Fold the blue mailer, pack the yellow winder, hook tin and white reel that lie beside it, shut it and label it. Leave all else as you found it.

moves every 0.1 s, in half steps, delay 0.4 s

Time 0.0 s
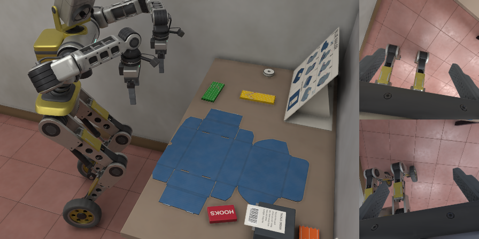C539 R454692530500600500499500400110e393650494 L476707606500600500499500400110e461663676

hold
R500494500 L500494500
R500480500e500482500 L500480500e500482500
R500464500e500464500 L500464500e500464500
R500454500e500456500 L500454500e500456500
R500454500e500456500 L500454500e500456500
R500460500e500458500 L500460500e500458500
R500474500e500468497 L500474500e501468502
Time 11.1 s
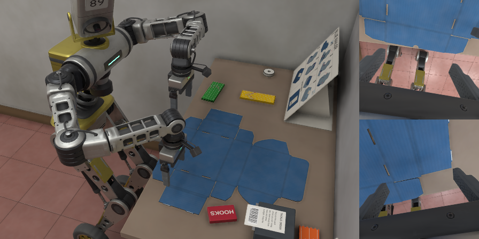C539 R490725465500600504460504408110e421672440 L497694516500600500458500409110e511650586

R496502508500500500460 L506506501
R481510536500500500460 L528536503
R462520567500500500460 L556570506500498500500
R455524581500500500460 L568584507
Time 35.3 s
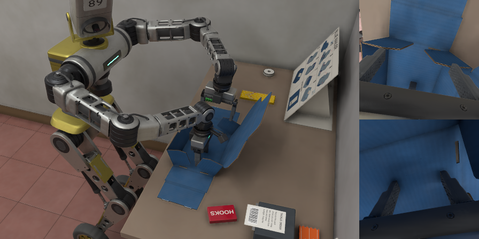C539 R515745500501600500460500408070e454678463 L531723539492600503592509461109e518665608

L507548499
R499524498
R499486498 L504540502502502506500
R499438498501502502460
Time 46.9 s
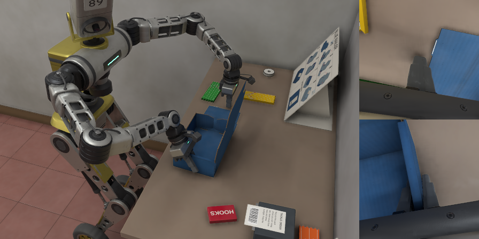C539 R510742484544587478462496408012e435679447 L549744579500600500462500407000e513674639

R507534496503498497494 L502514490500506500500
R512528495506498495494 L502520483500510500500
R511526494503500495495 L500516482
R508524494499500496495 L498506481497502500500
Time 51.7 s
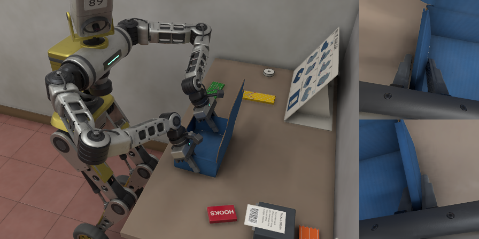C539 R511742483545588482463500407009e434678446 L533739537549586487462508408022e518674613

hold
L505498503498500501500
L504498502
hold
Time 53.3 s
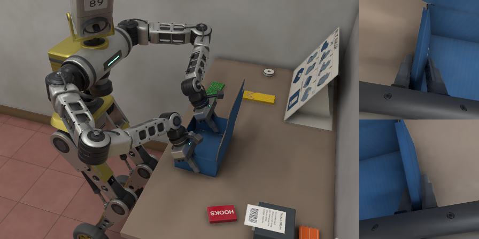C539 R511742483545588482463500407009e434679446 L534740537550586490463511408021e518674611

L504500502493498504500
L503500500493500504500
L503498500
hold
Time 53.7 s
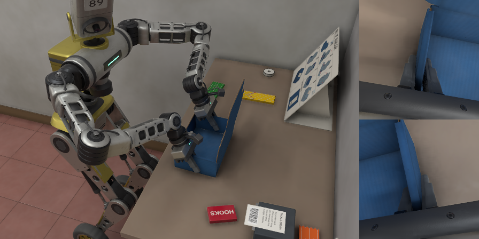C539 R511742483545588483463500407009e434679446 L533739538548586485462505408012e518674615

hold
hold
hold
hold
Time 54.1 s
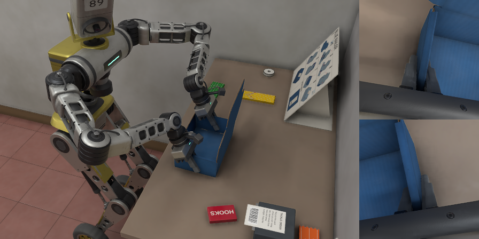C539 R511742483545588482463500407009e434679446 L534740538547586481463500407009e518675618

L502502499503502500510
L502508499509502498500
L502520499507502499500
R502522499499502496519 L503534500e499512493
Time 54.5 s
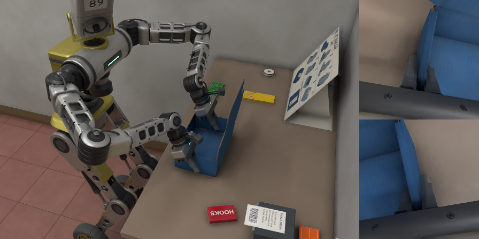C539 R511742484545588482463500407009e434679446 L534739538547586482463501407009e518675617

R502512499 L501542502e499514496
R502496499 L503550503501500502491e499518496
R502470499 L504548505
R504444499
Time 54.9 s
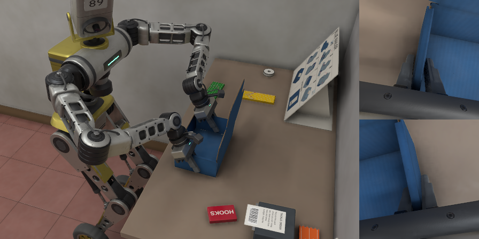C539 R511742484545588482463500407011e434679446 L534741538548586485463505407019e518676615

R506428498
R504430499
R504448499 L504546502502502496493
R506470498
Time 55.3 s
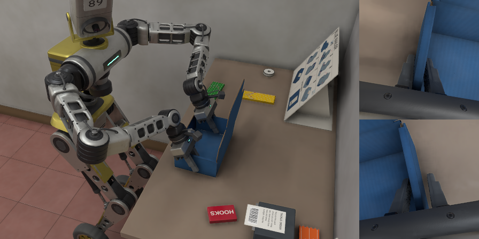C539 R511737484546587482462500407028e434678446 L533742537547587485463504407016e518676614

R504488499 L504546502503502497504
hold
hold
R506504498
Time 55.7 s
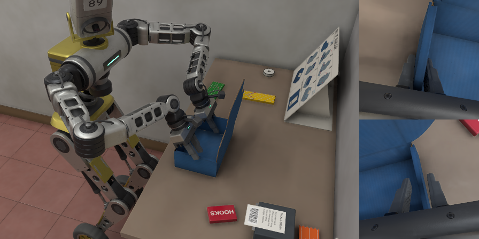C539 R511724484547586481462500407028e433671445 L533742537547587485464503407015e518676614

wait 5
R505504496
hold
hold
hold
L504548502505504496510
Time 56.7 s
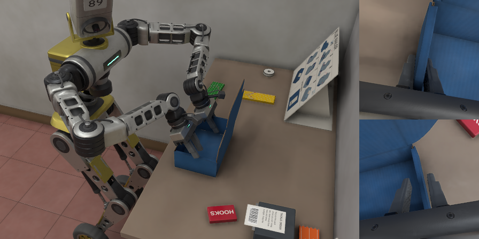C539 R511722484547586481462500407028e433670445 L533742537547587485464503407015e518676614

hold
hold
hold
hold
L507544502499500493491
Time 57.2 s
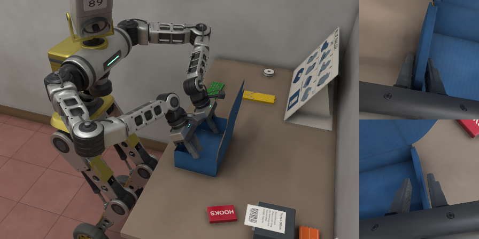C539 R511722483547586481462500407028e433670445 L533742537546587485463504407025e518676614

hold
hold
hold
hold
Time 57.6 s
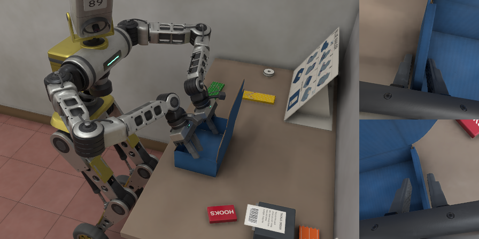C539 R511723483547586481462500407028e433670445 L533743537545588486462504408025e518676614

L507522502501498492483
L507502502
L507498502
R500500500 L504496502502502490497
L503496503
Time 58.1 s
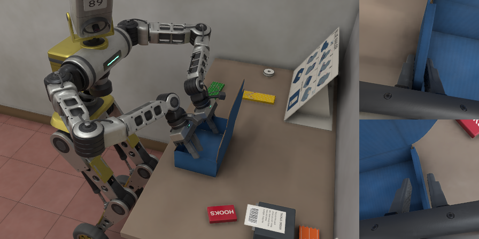C539 R511723483547586481462500407028e433670445 L533743537545588485462504407015e518676614

L504492502
L503506500
L503526500502500496496
L501542502502500496508
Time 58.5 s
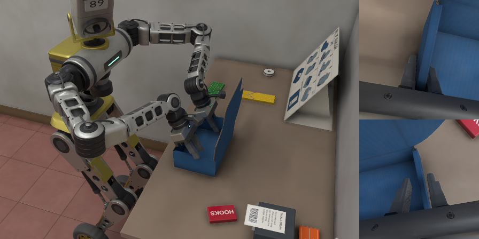C539 R511723483546587481462500407028e433670445 L533742538545588484463503407011e518676615

L500554503
L500554503502498490490
L498550504502498493509e499518486
hold
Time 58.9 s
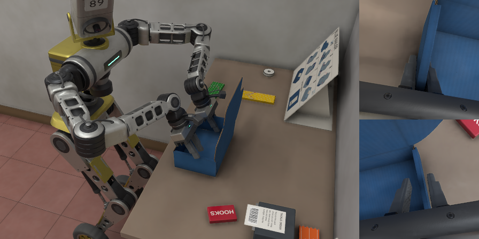C539 R511723483547587481462500407028e433670445 L534742537545588485462503408010e518676615

hold
L498548504502500490500
hold
hold
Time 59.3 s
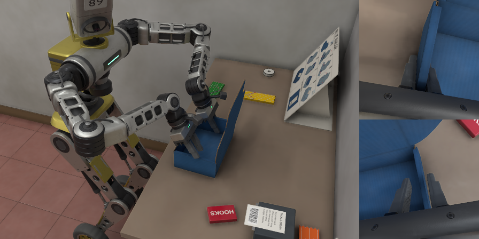C539 R511723484547586481462500407028e433670445 L534743537544588484462502407010e518676615

hold
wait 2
L500540503
L500534503
L500532503
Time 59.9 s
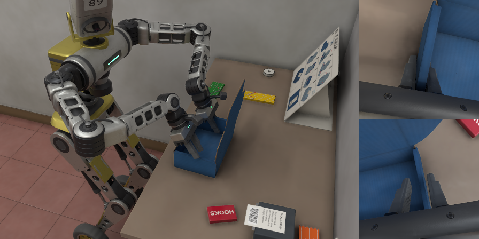C539 R511723483547586481462500407028e433670445 L534743537544588485462503408011e518676615

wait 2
R480490472506536511540 L497514500496498493517
R457480445512574521540 L496494495491500495500
R444484432519586523540 L497468497
R439494426522588521514 L500440497
R441500419525588515500 L500416497
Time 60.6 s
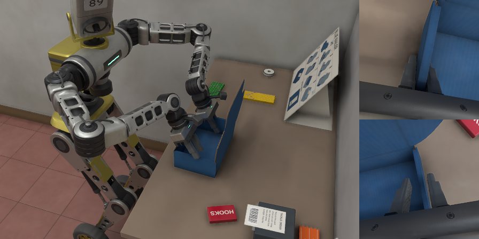C539 R511723483547587481462500407028e433670445 L534743537544588485462503408011e518676615

R455502420527586511500 L504410505499498498540
R495502421529586507500 L521436529502498506540e495460535
R538502427529586504500e525500511 L541474557506498513524e491474552
R570502440530586499500 L554502575507498518500
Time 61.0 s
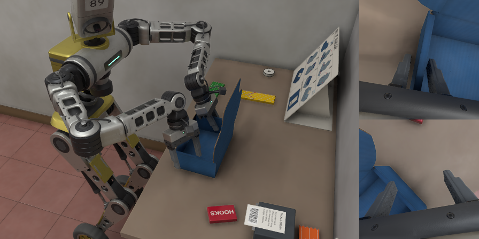C539 R500720469518595474416501446080e430668444 L533736537545587481462500408028e518673617

R584500451526586491500 L557516582507498521500
R589502458524584485500 L557522582507498521500
R589506458522586482500 L557522582507498518500
R587518457521586478500 L557520582507498518500e488504533
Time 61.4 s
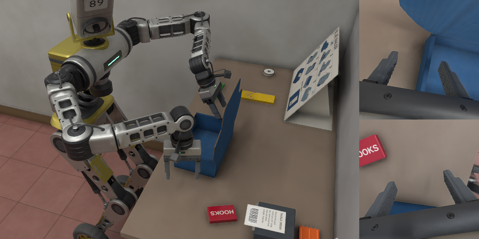C539 R498720452499600491400500510080e428669443 L538722543542589484463500407082e517665624

R579536464515586475500 L557522582507498518500e492504522
R552562475510584474500 L558520580507498518500e494508515
R522580489506578472500 L555520579508498516500e496508508
R506558498503550479500 L555518579508498516500e502506496
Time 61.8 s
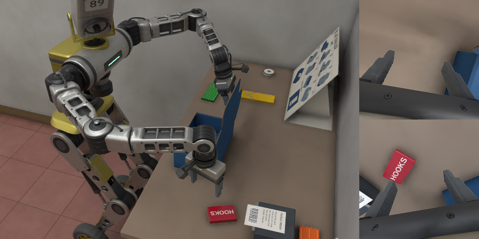C539 R517720442509599510428500569080e441671450 L551726561528595489464500407081e514668636

R501520502501518492500 L555520579507498518500
L551520575506498516500
L545516564505498512500
L532510546505498509500
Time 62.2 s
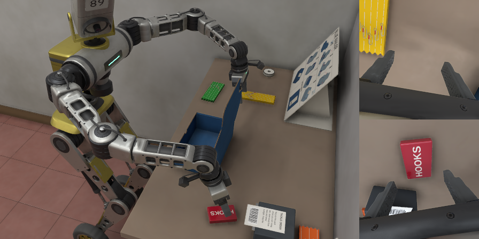C539 R528732436533594505484500599080e439678449 L564730579515599494466500406081e512669640

L520508528
L510504512501500502500
hold
hold
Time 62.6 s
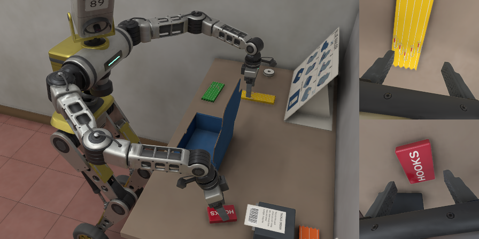C539 R528735436537593503492500600080e437680448 L575734595503600498467499406081e514671636

L500500500
hold
R498500501
R496500501 L498496501
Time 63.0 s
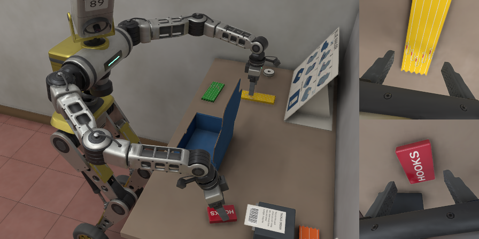C539 R528735436537593503491500600080e437680448 L577735599500600500467500405081e515672634

L497496503
R497500500
hold
hold
R500520500 L500524500
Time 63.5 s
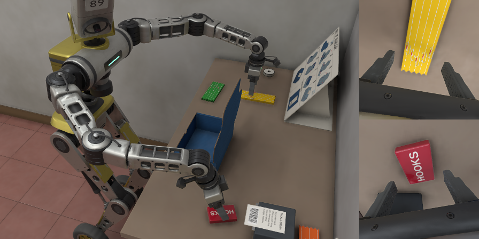C539 R528735436537593503491500600080e436680448 L577735599500600500468500405081e515672634

R498542501 L497548500
R500544503 L497550500
R500534500 L500536500
R500520500 L500520500
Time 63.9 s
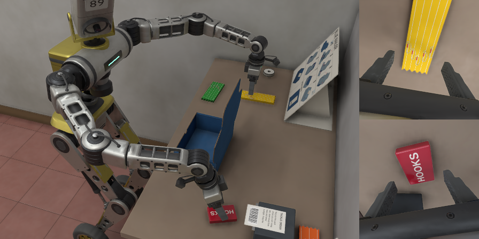C539 R527735436537593503491500600080e436680447 L577734599500600500468500405081e514672635

R500510500 L500510500
hold
hold
R501500502500500500471 L500500500500500500470
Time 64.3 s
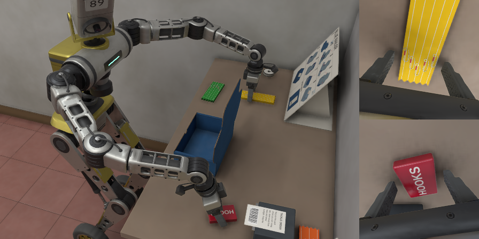C539 R527743436537593503491500600080e436683448 L577744599500600500468500405081e515676634

hold
hold
hold
hold
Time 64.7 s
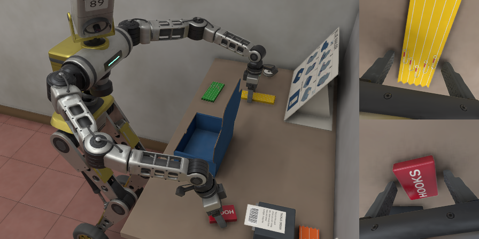C539 R527744436537593503491500600080e436684449 L577745599500600500468500405081e515677634

R500500500500500500494 L500500500500500500493
L500500500500500500504
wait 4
R499476498 L500476500e501480502
R499450498500498500500 L500448500500502500500e499468506
R498420501500488500500 L498420501500518500500
R494406505500476500500 L493406498500534500500
R469414515502468499500 L471412480500540500500
